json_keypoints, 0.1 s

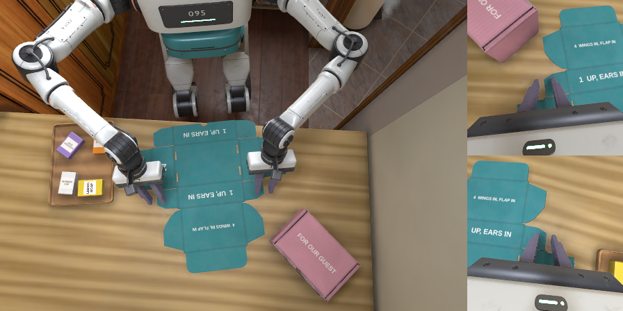R 639 -182 20, 42 10 -90, 0 -99 -11, 32. L 638 156 20, 43 -9 -90, 1 -99 11, 32. Base. Camera 736 45 983, -22 3 -98, 9 100 1
{"right": {"points": [588.5, -193.6, 128.0, 638.7, -156.1, 22.5, 638.8, -207.3, 16.9]}, "left": {"points": [586.4, 166.8, 128.0, 637.8, 129.7, 22.9, 637.5, 181.4, 17.4]}, "base": [0.0, 0.0, 0.000]}

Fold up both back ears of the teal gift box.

{"right": {"points": [590.7, -194.5, 122.0, 640.4, -156.4, 16.5, 641.1, -207.6, 10.9]}, "left": {"points": [584.3, 165.5, 121.1, 636.0, 128.9, 15.9, 635.2, 180.5, 10.3]}, "base": [-0.1, 0.0, 0.000]}
